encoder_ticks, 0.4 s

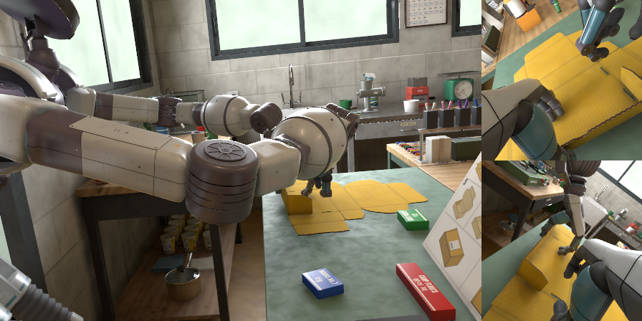R joints 99 31 -72 80 97 -62 -41, 814 -16 893, 1 6 -100, 17 98 6, 28, tips 24 25 133, 25 92 135, 8 54 93. L joints 101 45 -81 97 61 -70 44, 782 170 852, -22 3 -97, -96 17 22, 67, tips 21 -15 153, 30 -103 154, 6 -102 154. Torso joints 421. Base. Camera 388 -1119 1280, 17 96 -23, 98 -20 -9
3170,2406,1230,2953,3156,1345,1583,28,24,25,133,25,92,135,8,54,93,3195,2562,1127,3150,2745,1256,2554,67,21,-15,153,30,-103,154,6,-102,154,421,0,0,2048

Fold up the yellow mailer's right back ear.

3142,2363,1290,2775,3221,1322,1406,28,24,25,133,25,92,135,8,54,93,3192,2547,1116,3123,2765,1237,2535,66,21,-17,153,30,-103,155,6,-102,154,420,0,0,2048
